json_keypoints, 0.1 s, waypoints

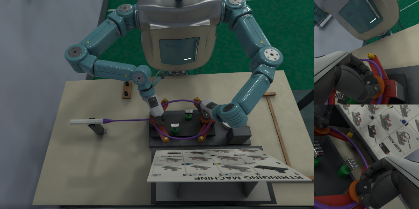R 505 -110 178, 0 1 -100, 94 35 0, 26, tips 7 27 123, 26 66 125, 6 69 125. L 507 105 178, 0 0 -100, 81 59 0, 24, tips 24 -28 124, 24 -67 125, 5 -68 125. Base. Camera 868 -50 972, -47 -8 -88, 0 100 -9
{"right": {"points": [505.8, -111.1, 298.1, 484.1, -118.3, 178.1, 526.8, -102.4, 178.0], "thumb": [7.4, 26.7, 123.3], "index": [25.7, 65.8, 124.8], "middle": [6.0, 68.6, 125.1]}, "left": {"points": [507.4, 105.8, 298.5, 524.8, 118.4, 178.4, 489.3, 92.4, 178.6], "thumb": [24.4, -28.2, 123.8], "index": [23.7, -66.8, 125.1], "middle": [5.3, -67.6, 124.7]}, "base": [0.0, 0.0, 0.000]}

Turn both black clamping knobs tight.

{"right": {"points": [506.6, -111.6, 298.7, 491.5, -112.9, 178.6, 522.5, -110.0, 178.8], "thumb": [23.5, 49.6, 116.4], "index": [21.6, 56.4, 121.7], "middle": [5.5, 57.3, 120.8]}, "left": {"points": [507.9, 105.0, 298.6, 520.2, 109.4, 178.6, 495.8, 99.6, 178.7], "thumb": [9.9, -50.0, 115.5], "index": [21.9, -53.0, 121.1], "middle": [5.8, -55.1, 120.1]}, "base": [0.1, -0.2, 0.000]}
